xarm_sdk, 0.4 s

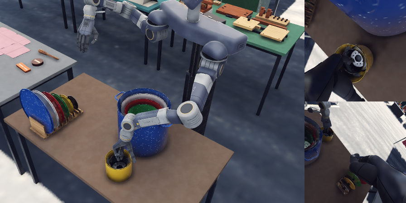R 401 -402 520, -12 -8 -99, 81 56 -14, 16, tips 51 86 77, 21 116 120, 4 118 123, -14 120 117, -30 109 99. L 532 142 143, 16 56 -82, -11 83 55, 96, tips 14 25 118, 21 -110 123, 4 -113 124, -10 -40 66, -21 -39 60. Base. Camera 1073 947 1345, -50 -58 -64, -79 62 5
right.set_servo_cartesian([401.0, -402.4, 520.2, -171.9, 0.0, 124.8])
right.set_gripper_position(137)
right.move_thumb(50.8, 86.5, 77.0)
right.move_index(21.0, 115.7, 119.8)
right.move_middle(4.0, 118.3, 123.2)
right.move_ring(-13.6, 119.9, 117.2)
right.move_little(-29.7, 108.6, 99.3)
left.set_servo_cartesian([531.9, 142.5, 143.3, 146.2, 11.2, -179.7])
left.set_gripper_position(850)
left.move_thumb(14.0, 24.6, 117.7)
left.move_index(21.3, -109.9, 122.5)
left.move_middle(4.1, -113.5, 124.1)
left.move_ring(-9.7, -40.2, 66.1)
left.move_little(-21.1, -39.0, 59.7)
base.move(0.0, 0.0, 0.0)

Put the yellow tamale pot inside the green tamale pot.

right.set_servo_cartesian([401.1, -402.4, 520.5, -172.0, 0.0, 124.8])
right.set_gripper_position(138)
right.move_index(21.1, 115.7, 119.8)
right.move_middle(4.1, 118.0, 122.9)
right.move_ring(-13.8, 120.2, 117.4)
right.move_little(-29.8, 108.6, 99.3)
left.set_servo_cartesian([531.3, 142.5, 183.3, 146.2, 11.0, -179.5])
left.move_thumb(14.2, 24.8, 117.6)
left.move_index(21.5, -110.7, 122.2)
left.move_middle(4.1, -113.6, 124.1)
left.move_ring(-9.8, -40.3, 66.0)
left.move_little(-20.9, -38.9, 59.6)
